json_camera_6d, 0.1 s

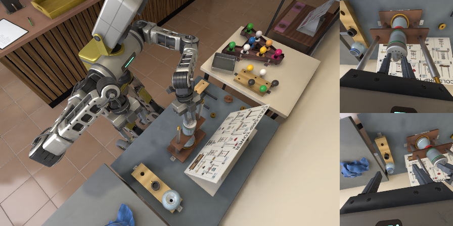R -128 63 709, 28 65 70, 65 -67 37, 84. L 89 27 813, 22 70 68, 82 -51 26, 29. Base. Camera 1729, -2 -49 -87
{"right": {"position": [-0.128, 0.063, 0.709], "rotation": [-0.710, -0.352, 0.610, 0.646, -0.670, 0.366], "gripper": 0.084}, "left": {"position": [0.089, 0.027, 0.813], "rotation": [-0.530, -0.495, 0.689, 0.819, -0.509, 0.265], "gripper": 0.029}, "base": [0.000, 0.000, 0.000]}

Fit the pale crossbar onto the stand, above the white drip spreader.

{"right": {"position": [-0.124, 0.060, 0.713], "rotation": [-0.710, -0.352, 0.610, 0.646, -0.670, 0.366], "gripper": 0.084}, "left": {"position": [0.083, 0.004, 0.808], "rotation": [-0.530, -0.496, 0.688, 0.819, -0.509, 0.264], "gripper": 0.032}, "base": [0.000, 0.000, 0.000]}
